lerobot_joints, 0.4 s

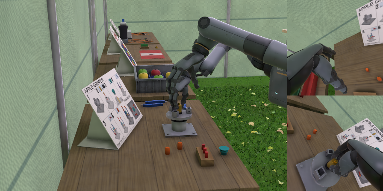R joints 105 122 -120 141 65 -39 40, 473 -333 981, 2 3 -100, 98 18 3, 16, tips 16 29 123, 25 64 124, 6 61 124, -14 42 57. L joints 101 37 -64 74 -110 87 -123, 609 -54 1157, 0 0 -100, -100 0 0, 96, tips 17 13 122, 29 -106 123, 6 -107 125, -18 -107 121. Torso joints 625. Base. Camera 1218 1041 1510, -36 -88 -29, -92 39 -2
{"right_j1.pos": 104.8, "right_j2.pos": 121.5, "right_j3.pos": -120.4, "right_j4.pos": 141.1, "right_j5.pos": 65.4, "right_j6.pos": -38.7, "right_j7.pos": 40.1, "right_grip.pos": 17, "right_thumb_x.pos": 15.7, "right_thumb_y.pos": 29.3, "right_thumb_z.pos": 123.4, "right_index_x.pos": 25.0, "right_index_y.pos": 63.6, "right_index_z.pos": 124.5, "right_middle_x.pos": 5.6, "right_middle_y.pos": 61.0, "right_middle_z.pos": 123.9, "right_ring_x.pos": -13.5, "right_ring_y.pos": 42.4, "right_ring_z.pos": 56.8, "left_j1.pos": 101.2, "left_j2.pos": 37.3, "left_j3.pos": -64.0, "left_j4.pos": 74.0, "left_j5.pos": -109.6, "left_j6.pos": 87.2, "left_j7.pos": -122.9, "left_grip.pos": 100, "left_thumb_x.pos": 16.8, "left_thumb_y.pos": 12.6, "left_thumb_z.pos": 122.0, "left_index_x.pos": 29.1, "left_index_y.pos": -106.0, "left_index_z.pos": 123.5, "left_middle_x.pos": 5.6, "left_middle_y.pos": -106.9, "left_middle_z.pos": 124.6, "left_ring_x.pos": -18.0, "left_ring_y.pos": -107.0, "left_ring_z.pos": 121.0, "t1.pos": 625.2, "forward.pos": 0.0, "left.pos": 0.0, "turn_left.pos": 0.0}

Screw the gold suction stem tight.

{"right_j1.pos": 104.8, "right_j2.pos": 121.3, "right_j3.pos": -120.3, "right_j4.pos": 141.0, "right_j5.pos": 65.3, "right_j6.pos": -38.9, "right_j7.pos": 39.9, "right_grip.pos": 25, "right_thumb_x.pos": 15.4, "right_thumb_y.pos": 25.4, "right_thumb_z.pos": 122.6, "right_index_x.pos": 25.1, "right_index_y.pos": 68.5, "right_index_z.pos": 124.5, "right_middle_x.pos": 5.6, "right_middle_y.pos": 66.0, "right_middle_z.pos": 124.0, "right_ring_x.pos": -13.5, "right_ring_y.pos": 41.0, "right_ring_z.pos": 56.8, "left_j1.pos": 101.2, "left_j2.pos": 37.3, "left_j3.pos": -64.0, "left_j4.pos": 74.0, "left_j5.pos": -109.6, "left_j6.pos": 87.2, "left_j7.pos": -122.9, "left_grip.pos": 100, "left_thumb_x.pos": 16.8, "left_thumb_y.pos": 12.6, "left_thumb_z.pos": 122.0, "left_index_x.pos": 29.1, "left_index_y.pos": -106.0, "left_index_z.pos": 123.5, "left_middle_x.pos": 5.6, "left_middle_y.pos": -106.9, "left_middle_z.pos": 124.6, "left_ring_x.pos": -18.0, "left_ring_y.pos": -107.0, "left_ring_z.pos": 121.0, "t1.pos": 625.2, "forward.pos": 0.0, "left.pos": 0.0, "turn_left.pos": 0.0}
